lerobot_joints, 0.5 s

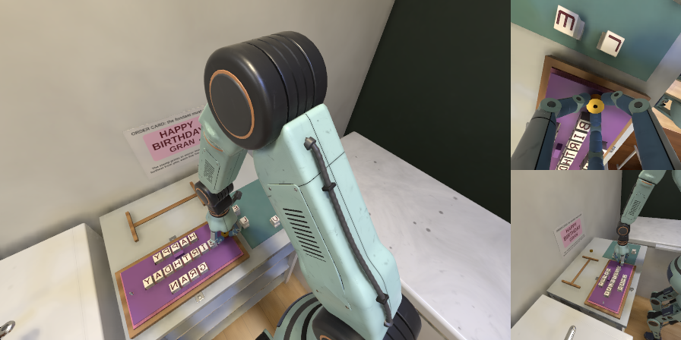R joints -9 26 126 -4 21 -160, 370 60 873, 0 -1 -100, -99 12 -1, 20, tips 0 -18 146, 15 9 146, -16 9 146. Torso joints 292. Base. Camera 37 165 1544, 56 -39 -73, -57 -82 0
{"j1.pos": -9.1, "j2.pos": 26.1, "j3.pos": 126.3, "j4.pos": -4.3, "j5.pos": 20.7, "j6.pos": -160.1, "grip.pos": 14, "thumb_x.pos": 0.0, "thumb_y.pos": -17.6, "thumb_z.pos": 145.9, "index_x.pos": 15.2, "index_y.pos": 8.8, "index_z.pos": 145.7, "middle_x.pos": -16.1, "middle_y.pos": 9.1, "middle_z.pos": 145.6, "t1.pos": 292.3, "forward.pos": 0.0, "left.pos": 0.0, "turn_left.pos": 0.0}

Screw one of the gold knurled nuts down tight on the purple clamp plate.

{"j1.pos": -9.4, "j2.pos": 27.1, "j3.pos": 126.1, "j4.pos": -4.6, "j5.pos": 20.0, "j6.pos": -165.5, "grip.pos": 3, "thumb_x.pos": 0.0, "thumb_y.pos": -2.2, "thumb_z.pos": 138.1, "index_x.pos": -4.0, "index_y.pos": -3.8, "index_z.pos": 133.7, "middle_x.pos": 3.0, "middle_y.pos": -2.6, "middle_z.pos": 133.8, "t1.pos": 292.3, "forward.pos": 0.0, "left.pos": 0.0, "turn_left.pos": 0.0}
